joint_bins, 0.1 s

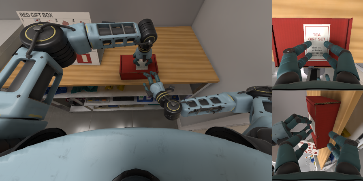R joints 59 55 -108 143 -31 -72 -80, 409 -70 930, 89 35 -30, -31 -2 -95, 56, tips 19 -36 131, 19 36 131, -19 35 131, -19 -36 131. L joints 95 6 -98 79 -101 79 -13, 532 -41 940, 29 1 -96, 3 -100 0, 30, tips 19 23 131, 19 -23 131, -19 -23 131, -19 23 131. Torso joints 678. Base. Head 0 63. Camera 118 -2 1358, 46 0 -89, -1 -100 0

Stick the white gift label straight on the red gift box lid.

128 128 128 128 128 128 128 127 128 128 128 128 128 128 128 128 128 128 128 128 127 128 127 129 127 127 129 67 128 128 128 128 128 128 128 128 128 128 128 128 128 128 128 128 128 128
